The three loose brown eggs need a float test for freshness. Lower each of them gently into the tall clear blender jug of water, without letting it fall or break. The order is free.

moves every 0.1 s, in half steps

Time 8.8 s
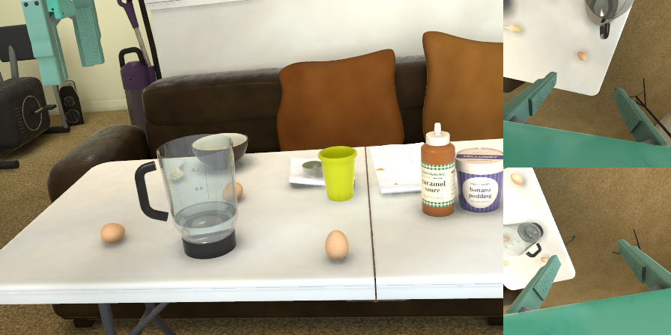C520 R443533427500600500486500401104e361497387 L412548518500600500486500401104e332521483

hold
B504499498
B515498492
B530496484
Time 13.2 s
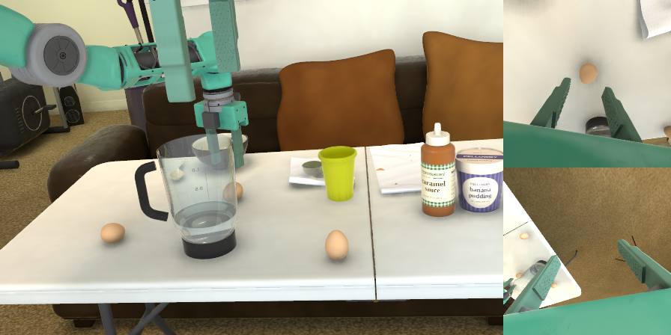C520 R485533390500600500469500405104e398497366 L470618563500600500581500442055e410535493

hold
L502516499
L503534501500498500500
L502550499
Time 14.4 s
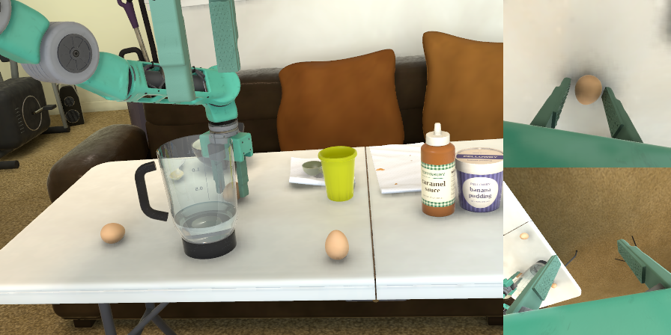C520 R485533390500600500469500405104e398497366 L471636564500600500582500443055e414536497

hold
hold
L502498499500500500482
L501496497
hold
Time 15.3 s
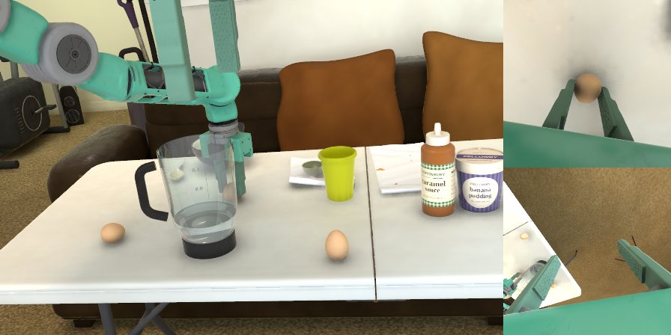C520 R485533390500600500469500405104e398497366 L471635563500600500582500443040e414536497

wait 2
L500482500
L500462500500496500500
L499438498498490501500
L498424492495482503500
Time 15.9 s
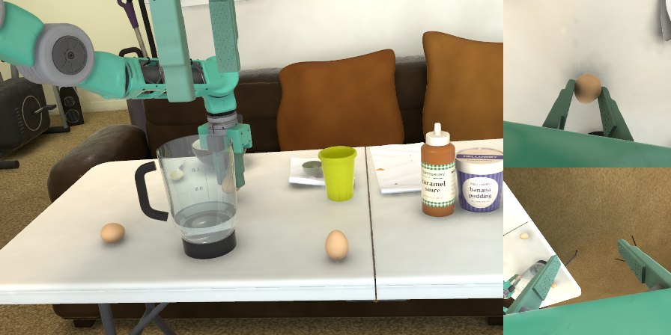C520 R485533390500600500469500405104e398497366 L471629563500600500584500446040e412536495

L498406487493474504500
L497398481491470504500
L496394473491470504500
L496396464491470504500
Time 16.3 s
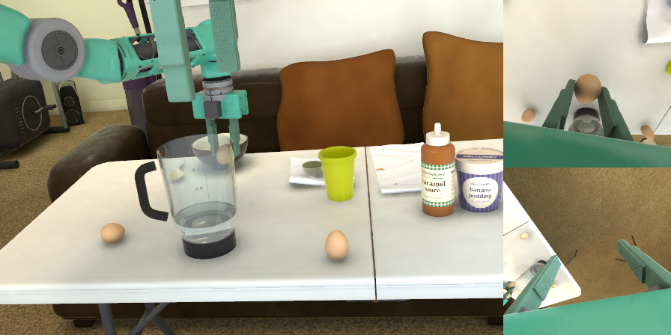C520 R485533390500600500469500405104e398497366 L470609559498600495593500463040e410533492

L495400453491470504500e487486478
L492406444488470504500
L490416431488470504500
L489424420490468503500
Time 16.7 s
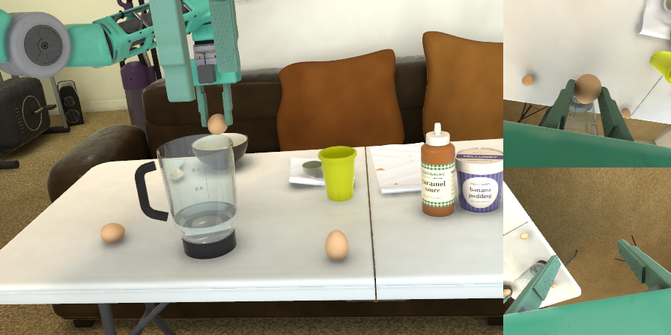C520 R485533390500600500469500405104e398497366 L469590549498599488599500483040e406530486

L489440407490468503500
L488452399489468501500
L487466393487470500500
L486478391488470499500
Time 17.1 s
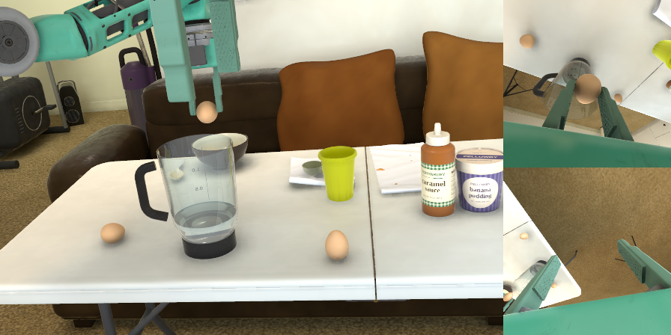C520 R485533390500600500469500405104e398497366 L466579529501598482600499505040e397526475

L488490394489472501500e449498447
Re500500500 L490498400491472500500e449510452
L492504417491478500500e456508461
L494504434493482499500e462500470
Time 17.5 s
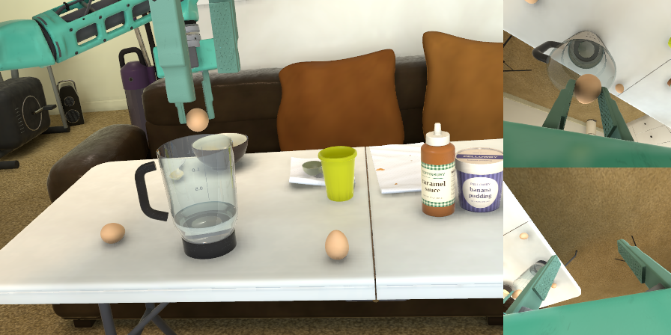C520 R485533390500600500469500405104e398497366 L464578510506597478597500523040e387526465

L496504455495488498500e475500481
L496504470496492500500
L497504486
L500500496
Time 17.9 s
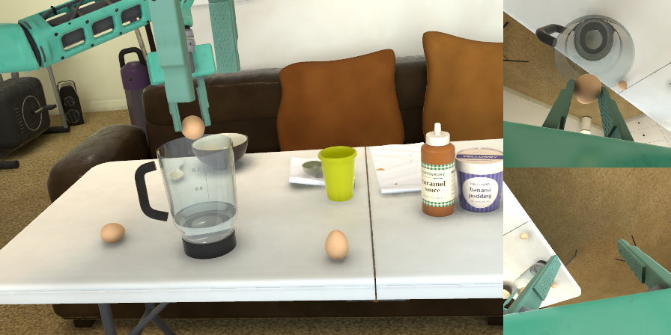C520 R485533390500600500469500405104e398497366 L463579503507597475596500529040e383526462

hold
hold
hold
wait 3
L499522498
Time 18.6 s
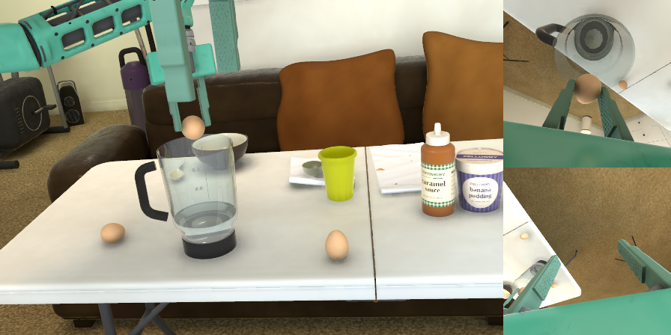C520 R485533390500600500469500405104e398497366 L463579503507597475596500529040e383526463

L499546498
L498570496
L501580497
L501584497
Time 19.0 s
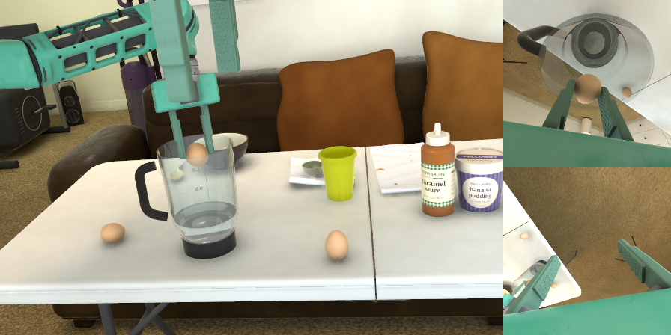C520 R485533390500600500469500405104e398497366 L463593502507597475596501529040e383530462

L500578500
L501570502
L500566500
L500558500
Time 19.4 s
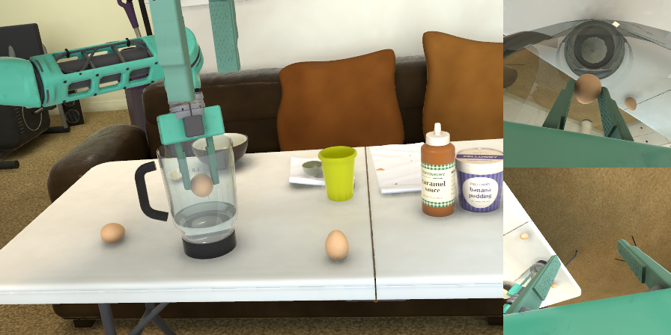C520 R485533390500600500469500405104e398497366 L463608502507597475596501529040e383534463

L500554500
L500546500
L500540500
L500534500
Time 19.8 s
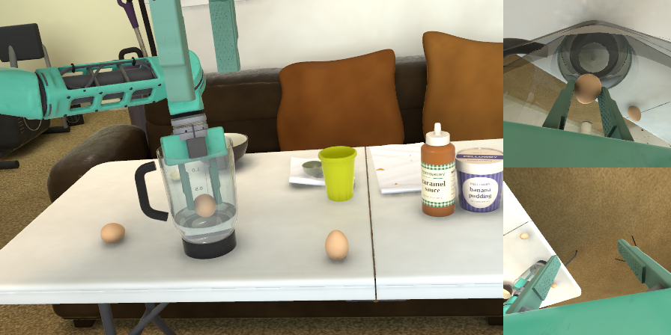C520 R485533390500600500469500405104e398497366 L463617502507597475596501529040e384537463

L500526500
L500518500
L500512500
hold
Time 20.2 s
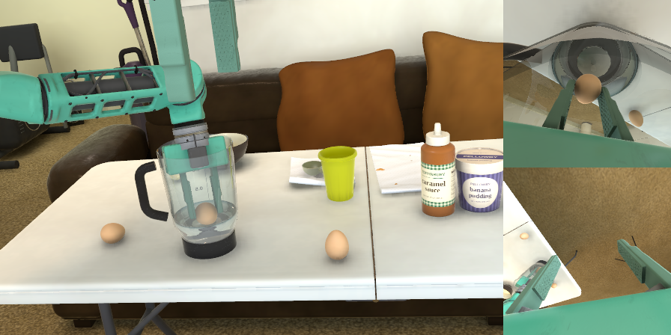C520 R485533390500600500469500405104e398497366 L463621502507597475596501529040e385538464

L500502500
Le496508496
hold
hold
